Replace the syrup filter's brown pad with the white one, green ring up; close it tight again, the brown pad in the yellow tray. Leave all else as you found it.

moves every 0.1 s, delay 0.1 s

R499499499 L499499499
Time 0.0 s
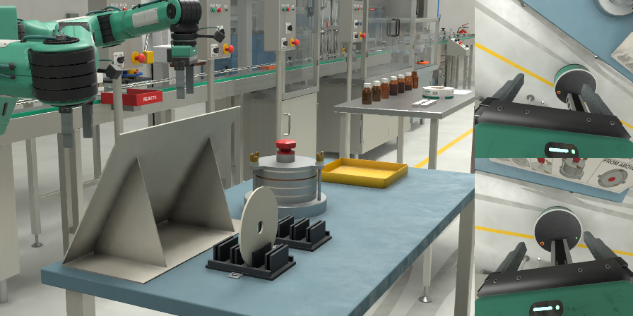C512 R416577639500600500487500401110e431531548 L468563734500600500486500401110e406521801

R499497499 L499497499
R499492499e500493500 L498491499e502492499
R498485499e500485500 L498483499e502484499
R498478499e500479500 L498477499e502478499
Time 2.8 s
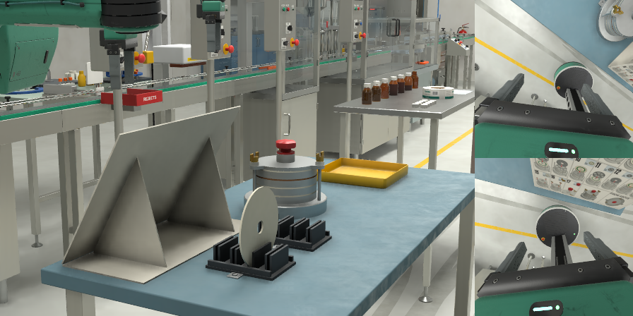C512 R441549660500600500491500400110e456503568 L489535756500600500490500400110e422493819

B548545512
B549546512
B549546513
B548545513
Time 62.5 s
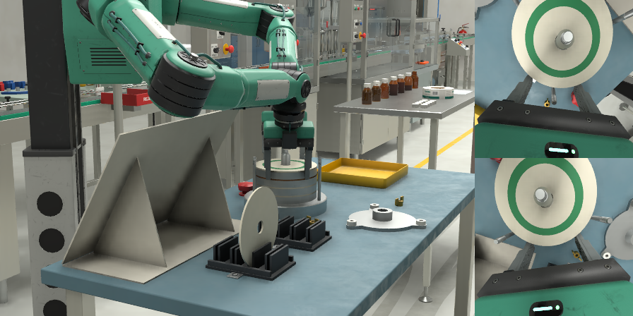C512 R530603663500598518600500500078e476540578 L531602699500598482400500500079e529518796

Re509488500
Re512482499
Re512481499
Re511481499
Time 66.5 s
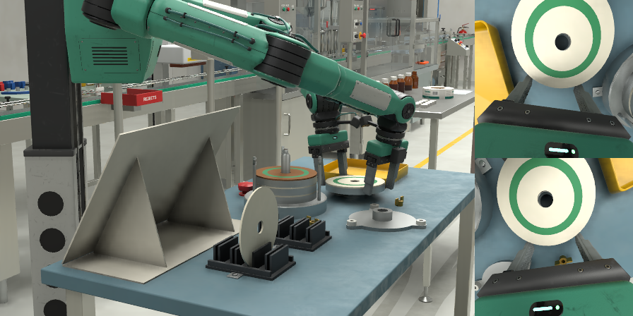C512 R590621694487598513572501570079e524534638 L566621720512598487428500430079e526528805

R495511510503498501500 L505506495
R493509508 L505504494
R493504508 L504501494
hold
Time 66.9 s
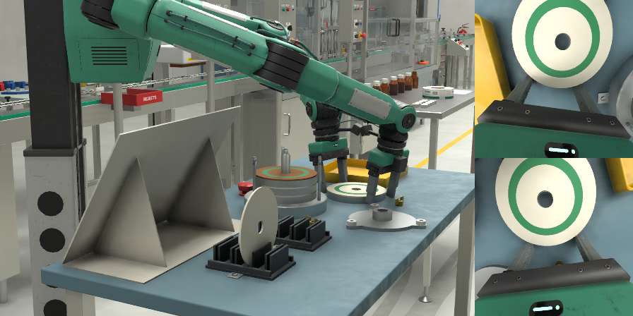C512 R591624695488598513571500570079e524536641 L566624720513598487429500430080e525530804

R493501509 L504501495
hold
R494501508
R496500504 L502500498
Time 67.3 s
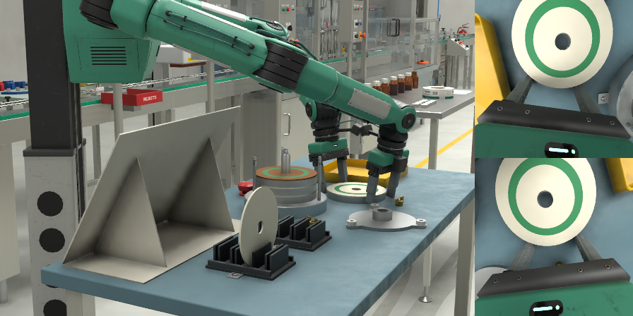C512 R591624695487598513571500570079e524537641 L566624720513598487429500429080e525530804

R500499500 L499499501
R502496497 L496498504
R503489495 L494495506
R501477495 L494487504
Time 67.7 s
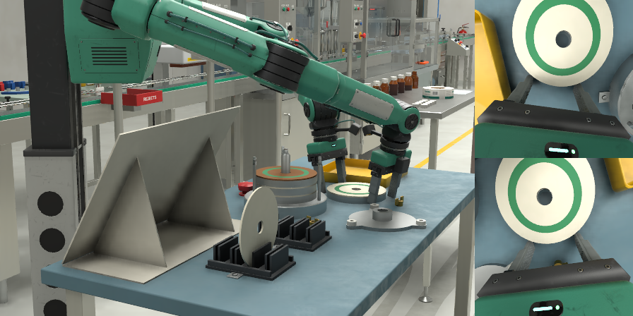C512 R592624694486598515570500571077e524537641 L565624721514598486429500429077e525530806

R497466494499501500500 L496480502e503487504
R489462484498506498500 L493474501501502501500
R480462471496511497500 L487470502502505502500
R473462461495515496500 L473472504504510504500
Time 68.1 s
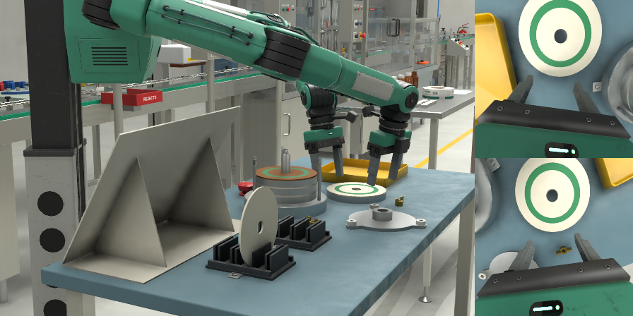C512 R588608686490599512576500565077e522527624 L562613722513598486427500432077e526523810

R468462458494517496500 L462476506507516505500
R465464457493517496500 L458478505508519505500e504481498
R462466460493517497500 L458478502509519506500e505481493
R455473467494518498500e473479460 L463478493508520505500e506485486
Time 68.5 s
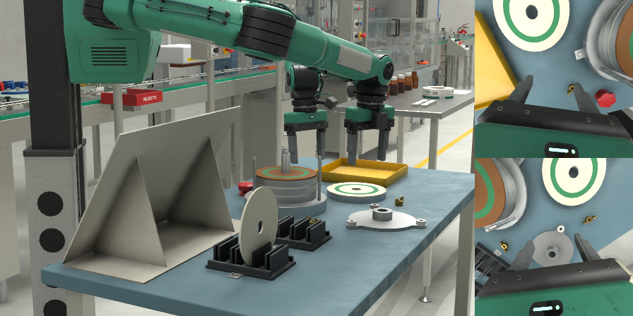C512 R575594670498600505589499546077e514518605 L547604724504600494413501450077e526516812

R447482475495519499500e472485464 L469478482505521503500e507486477
R442492486498518500500e473492470 L477477472503520501500
R440498494500516501500e474499475 L483478465501519500500
R443502498500515501500 L488481466500517500500
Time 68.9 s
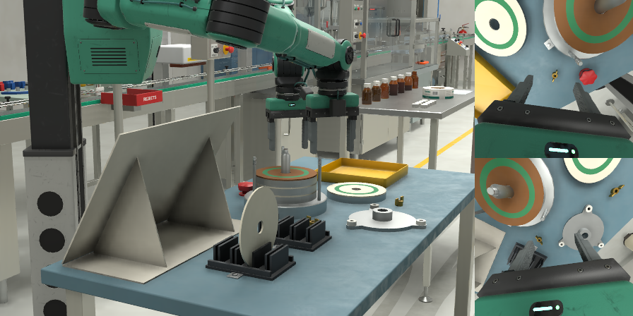C512 R552587660501600500598499520077e501511587 L535595714501600500402501479077e529509803

R449503501499513501500 L491485471500514501500
R461502502499510501500 L493489479500510501500
R474501502500507501500 L496492487499506500500
R486500502 L498495494
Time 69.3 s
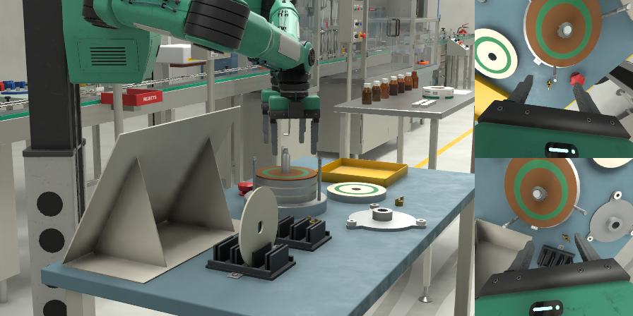C512 R531589660501600500600499501077e491512579 L531589702500600500400500499077e531507791

L499498499500501500500
hold
hold
R499508500 L498508502
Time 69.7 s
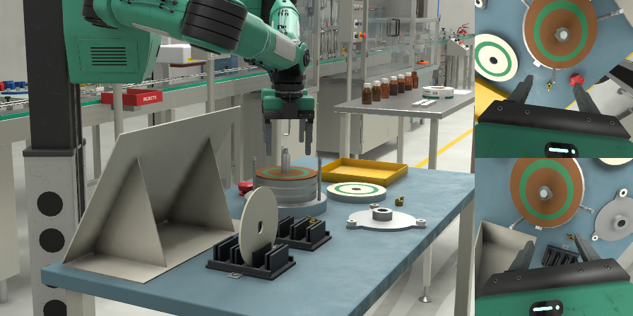C512 R530589660500600500600500501077e491512579 L531588701500600500400500500077e531506790

R498517500 L498517502
R498523501e504507504 L499523502
R499525501 L499525502
R499523501 L499522501
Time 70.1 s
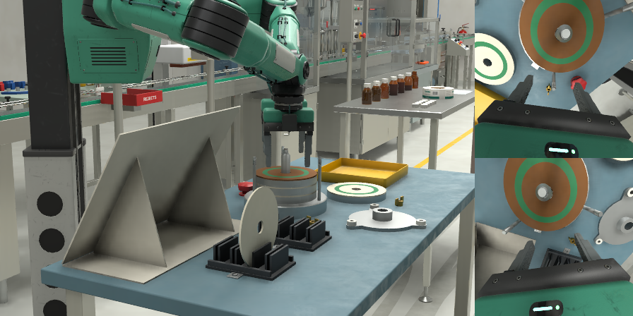C512 R530597660500600500600500501077e491515579 L531596702500600500400500500077e531511789

R498517501 L499517500e499509497
R499510502 L498510499e500503495
R499505504 L498505498e500502495
R499501506 L499501497e499505496
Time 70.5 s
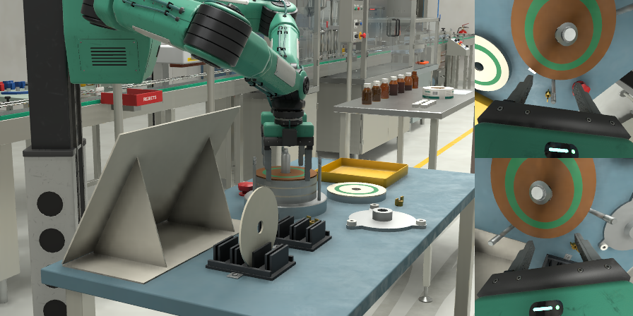C512 R530604660500600500600500501077e492518581 L531603701500600500400500500077e531515788

R499499507 L499500496e500502495
R499499507 L499500495e500502494
R499499506 L499499495
R499498505
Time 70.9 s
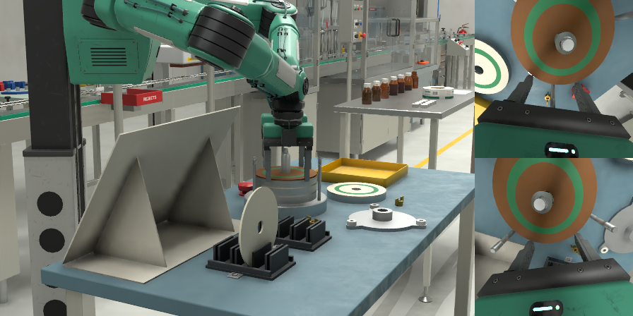C512 R530604662500600500600500501077e494519582 L531604699500600501400500500078e531515786

hold
hold
hold
R499494504 L498494498
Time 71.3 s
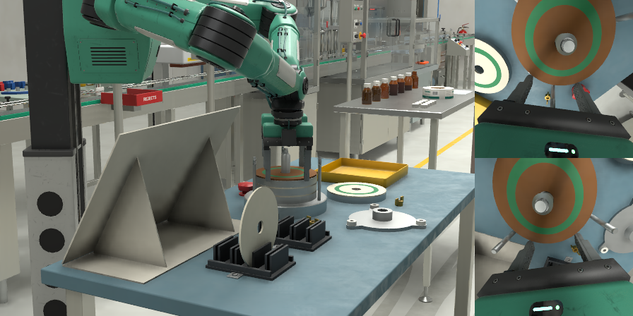C512 R530604663500600499600500501077e494519583 L531604699500600501400500499078e531515785

R499489504 L498489498
R500482504 L498481498
R499476504 L498476498
R499472504 L498473498
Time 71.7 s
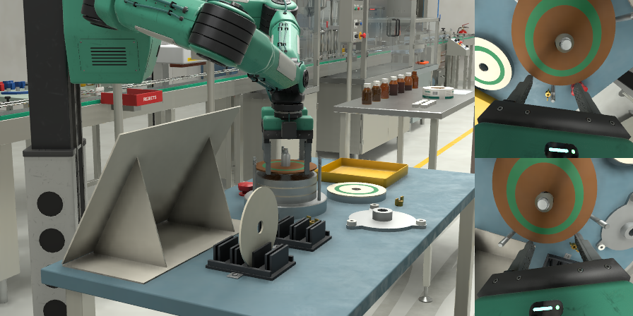C512 R530599663500600499600500501077e494518582 L531598699500600501400500499078e531513786

R499471503 L498472498
R499472504e500487498 L498472498e501483502
R501474505e503487501 L500474499
R505480508501501500500 L505480502
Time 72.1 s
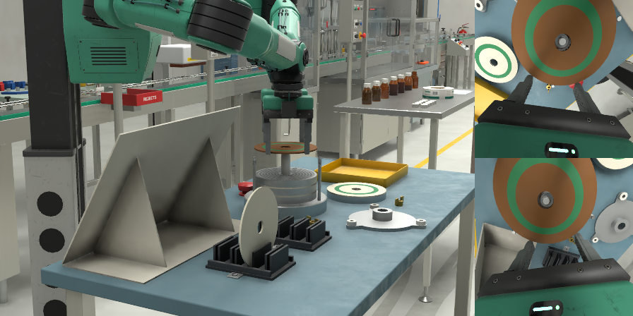C512 R530587663500600499600500501077e493513581 L531587699500600502400500500078e531506787

R511487512 L511487506498501500500
R520492518501502500500 L521492512498502500500
R527496524501503500500 L529495518499503500500
R533497529502504500500 L536496522499504500500
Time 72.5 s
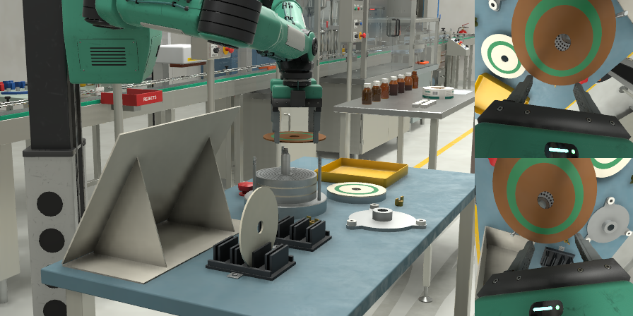C512 R537583667500600499600500498077e498510584 L539582703500600501400500502078e531503791

R536496531502504499500 L540496525498504500500e498498519
R538495531501504499500e529500533 L541496525498504500500
R538495532501504499500e528499535 L541496526499503499500
R537497533501504499500 L540497527499503499500
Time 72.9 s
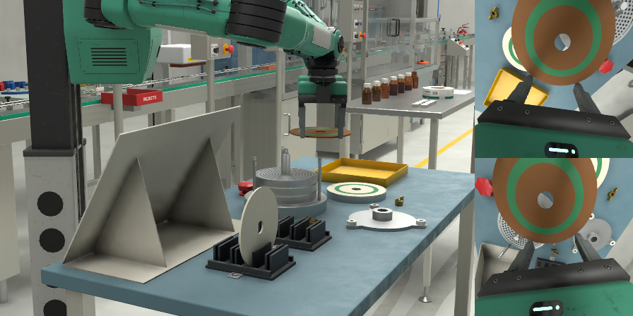C512 R553582679499600499600501493077e510511597 L557581715500600501400500507078e530502800

R536499535501504499500 L539500528499504500500
R533503538502504499500 L536504531499504500500
R529508540502504499500 L532508534499504500500
R523513542501504499500 L527513536499504499500
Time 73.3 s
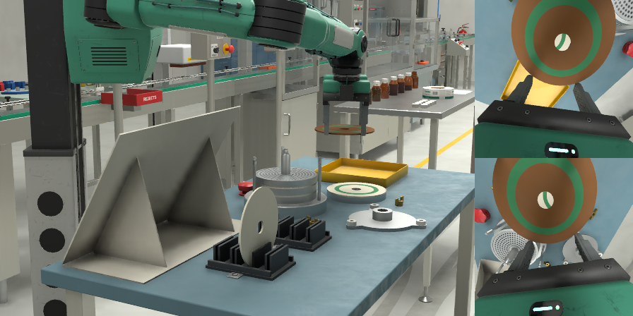C512 R568583693499600499599501487077e520512613 L574583729500600501401500513078e529504806

R519517544501504499500 L522518538499504499500e495511516
R514520545501504499500 L517521539499504500500e495512515
R511523544501504499500 L514523538499504500500e494514515
R510524544501504499500 L513524538499504500500e493516515
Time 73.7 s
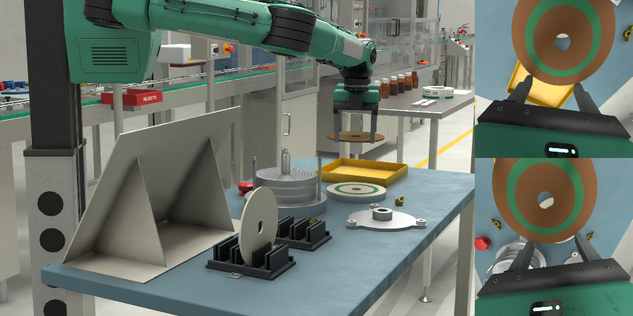C512 R576592711499600499598501481077e527518632 L584591747500600500402500519078e527508814

R510524544501504499500 L513524538500504500500e494516511
R510523544501503499500 L512524538500504500500e494516510
R510523543502503498500 L512524538499503500500e495517508
R509521540502504498500 L511522534499503500500e495515505
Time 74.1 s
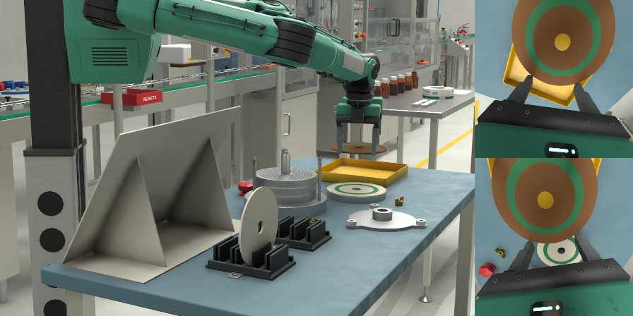C512 R582605732499600499597501475077e529527659 L592604767500600500403500524078e523515821

R507518535501503499500 L510518529500503499500
R505513526501502499500 L506514521500503499500
R503509518501502499500 L503509514
R502503510 L501504505500501500500
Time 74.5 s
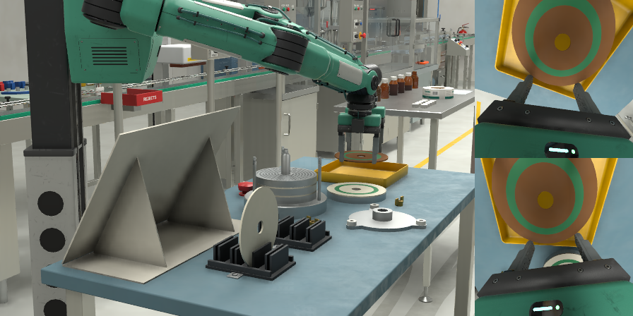C512 R584611743499600499596501472077e527530673 L595610777500600500404500528078e522519823

hold
hold
hold
R499498501
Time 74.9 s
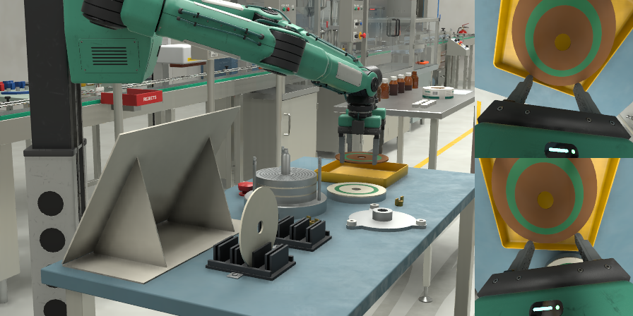C512 R585612744499600499596501472077e526531677 L596611779501600501404500528078e522520823

R499501500501501499500 L498502496499501500500
R498507498501503499500 L500508493499503500500
R498513497 L500514492
R499518497 L499518493500502501500
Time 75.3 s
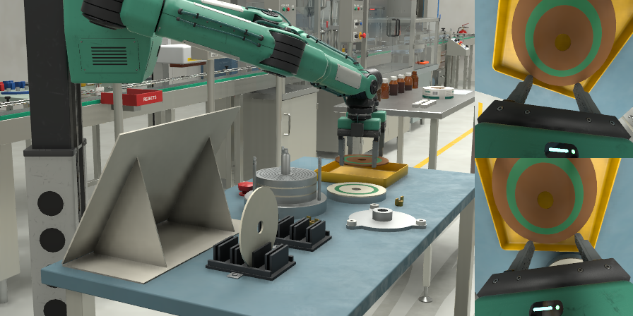C512 R585614744500600499595500470077e526532676 L596614778501600500405501530078e522521822

R499518499 L498518495
R499515500 L498515496
R498512501 L497512497
R498509501 L497509497
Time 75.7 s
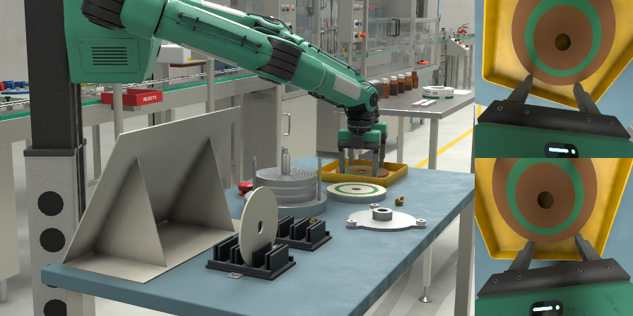C512 R585622743499600499595500469077e524536679 L597622777500600501405500531078e522526818

R499505500 L498505496
R499502500 L498502496
hold
hold
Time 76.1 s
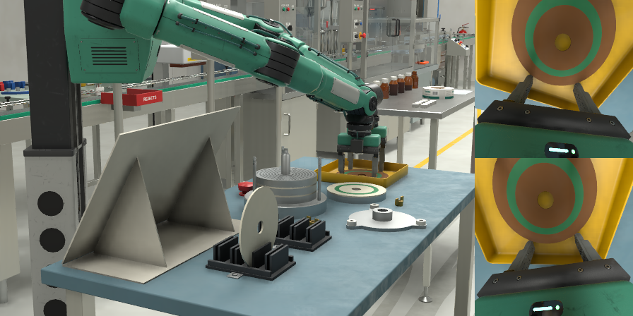C512 R585624743500600499595500469077e523538681 L597624777500600501405500531078e522529817

R498498496 L499497501
R496494492 L500494505e501497499
R496483492 L500485505e501491503
R497472494 L499476501e501488505
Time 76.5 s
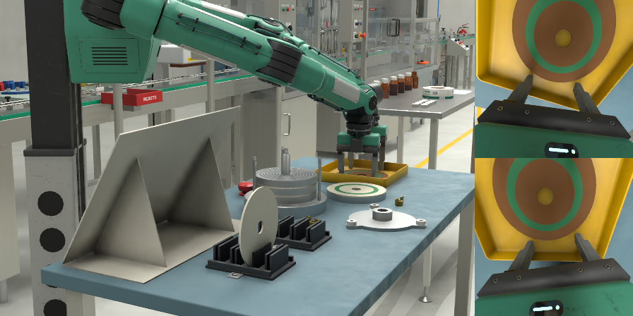C512 R584623741500600500595500469077e523537677 L597623779500600500405500531077e522528817

R495465491500495500500 L496470496500498500500e501485506
R492465483500487500500 L493471490500495500500
R486469466500474500500 L486481477500488500500
R480474450500462501500 L479492465500481500500
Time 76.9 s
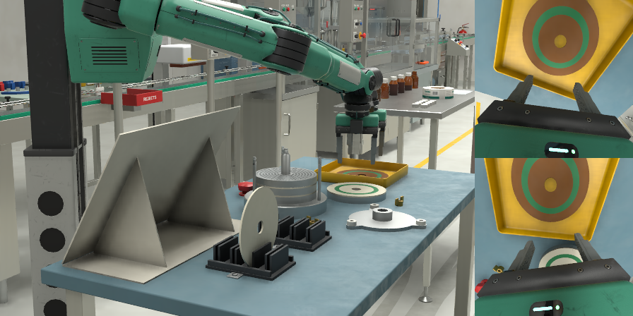C512 R582609736501600500599499484077e528530665 L595611776500600500403500525077e522520822

R477477442500456501500 L473498455500476500500e504498490
R475477440500454501500 L470500451500473500500e507499483
R474476440500454501500 L469500450500472500500e507501480
R475475441500454501500 L469500450499472500500e507503478
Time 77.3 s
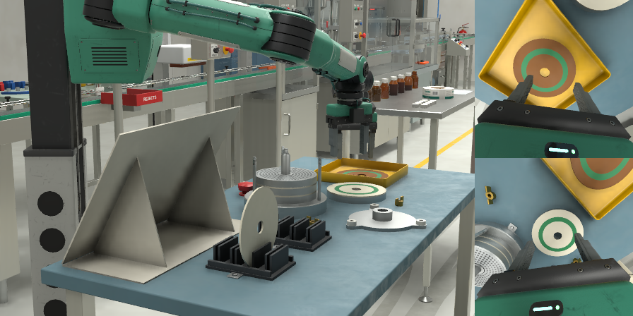C512 R572598711501600500588499548077e527521636 L584611756500600500401500488077e524518819

R475477441500454501500 L469501450499472500500e506505477
R475477441500453501500 L470500451500472500500e507506472
R473479441499453501500 L472500455500474500500e506506473
R470482441499456500500 L475500460499477500500e504505477
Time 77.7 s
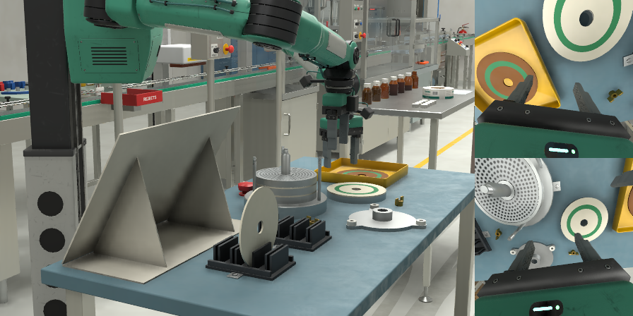C512 R561588685500600500535500594077e518512609 L571611734501600501415501448077e527519809

R467486442500465500500 L481500471499483501500
R464490442500475501500e456488453 L487499481500489501500
R463494443499479501500 L493499492500494500500
R462496445499480501500 L497500499
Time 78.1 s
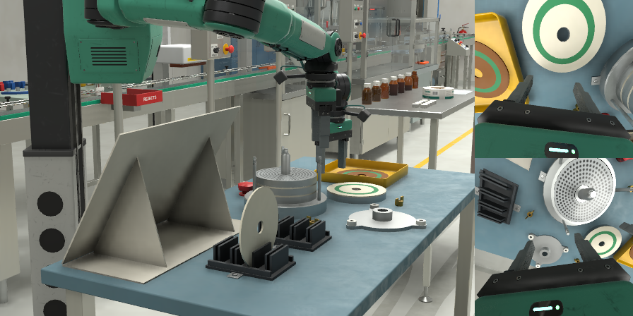C512 R547583659501600501487500599077e500506585 L564611722500600501429500429077e528521801

R461497445499480501500 L499500502
R461497445500480500500
R460497445500480500500
R460497445499480501500
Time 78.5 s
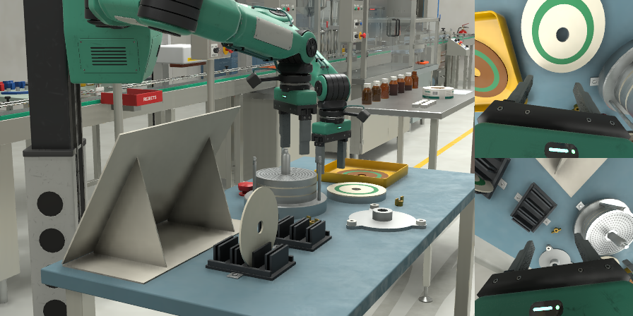C512 R528582631501600501453500588077e465504565 L564612722500600500430500429077e528521800

R460497445499480501500
R461497446500480500500
R461497446500480500500
R461497446499481501500
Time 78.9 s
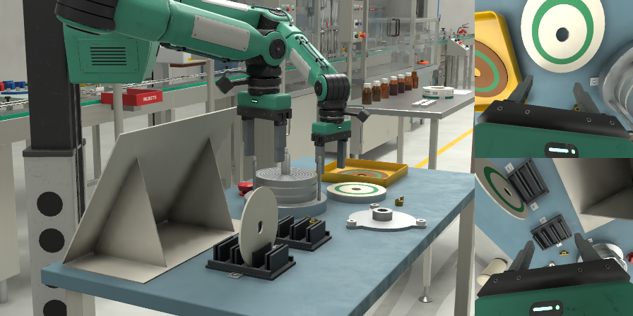C512 R513581609501600501431500573077e441503559 L564612722500600500430500429077e528521801

R464497451499482501500e443501504 Le500502498
R468497457499484500500
R476498468499488500500
R484498480500492501500
